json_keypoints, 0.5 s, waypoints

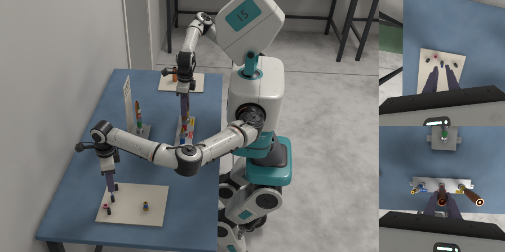R 337 5 994, 0 0 -100, 0 -100 0, 26. L 532 447 938, 0 0 -100, 41 -91 0, 24. Base. Camera 78 1370 2008, 13 -77 -62, -98 -18 1
{"right": {"points": [336.8, 5.7, 1113.6, 337.1, 28.4, 993.6, 337.0, -17.9, 993.7]}, "left": {"points": [531.8, 446.5, 1058.4, 541.0, 426.6, 938.4, 523.0, 466.7, 938.5]}, "base": [0.0, 0.0, 0.000]}

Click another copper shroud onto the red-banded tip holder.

{"right": {"points": [336.1, 5.3, 1105.5, 336.8, 15.1, 985.5, 336.5, -5.1, 985.5]}, "left": {"points": [532.1, 446.8, 1058.3, 540.8, 426.7, 938.3, 523.4, 467.0, 938.4]}, "base": [0.2, 0.0, 0.000]}
